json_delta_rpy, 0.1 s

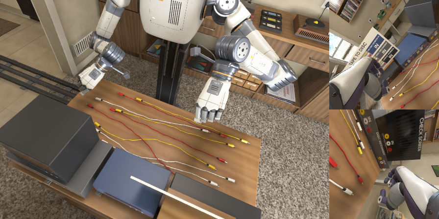R 454 -245 915, 0 -60 -80, 100 1 0, 9, tips 17 29 106, 18 64 108, 6 43 74, -10 40 66, -22 39 60. L 515 288 1095, 5 15 -99, -98 17 -3, 9, tips 18 -30 106, 18 -64 107, 6 -43 74, -10 -40 66, -21 -39 60. Camera 900 251 1572, -60 -15 -79, -36 93 10

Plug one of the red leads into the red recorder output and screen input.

{"right": {"position": {"x": 1.8, "y": 0.4, "z": -5.0}, "rotation": {"roll": 0.2, "pitch": -0.1, "yaw": -0.9}}, "left": {"position": {"x": 4.6, "y": -11.9, "z": -19.2}, "rotation": {"roll": 1.9, "pitch": -1.0, "yaw": -2.0}}}
